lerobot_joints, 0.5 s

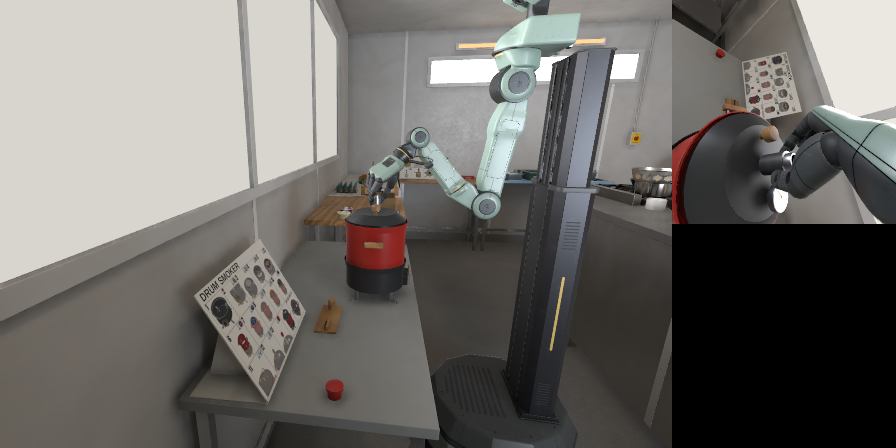R joints -6 2 138 12 -98 -44, 512 81 368, 29 -23 -93, 66 75 2, 14, tips 18 33 148, 21 79 150, 8 54 76, -13 52 68. Torso joints 740. Base. Camera 408 1312 597, 20 -95 -25, -98 -20 0
{"j1.pos": -5.9, "j2.pos": 1.8, "j3.pos": 138.0, "j4.pos": 11.5, "j5.pos": -97.8, "j6.pos": -43.9, "grip.pos": 12, "thumb_x.pos": 18.2, "thumb_y.pos": 33.3, "thumb_z.pos": 148.3, "index_x.pos": 20.7, "index_y.pos": 79.3, "index_z.pos": 150.0, "middle_x.pos": 8.2, "middle_y.pos": 53.9, "middle_z.pos": 76.1, "ring_x.pos": -13.4, "ring_y.pos": 52.2, "ring_z.pos": 67.7, "t1.pos": 740.3, "forward.pos": 0.0, "left.pos": 0.0, "turn_left.pos": 0.0}

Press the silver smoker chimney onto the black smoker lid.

{"j1.pos": -5.7, "j2.pos": 2.2, "j3.pos": 137.8, "j4.pos": 11.6, "j5.pos": -98.6, "j6.pos": -43.9, "grip.pos": 0, "thumb_x.pos": 18.9, "thumb_y.pos": 37.2, "thumb_z.pos": 147.3, "index_x.pos": 21.7, "index_y.pos": 75.2, "index_z.pos": 148.9, "middle_x.pos": 8.2, "middle_y.pos": 54.0, "middle_z.pos": 76.1, "ring_x.pos": -13.4, "ring_y.pos": 52.3, "ring_z.pos": 67.7, "t1.pos": 739.4, "forward.pos": -0.2, "left.pos": 0.0, "turn_left.pos": 0.0}
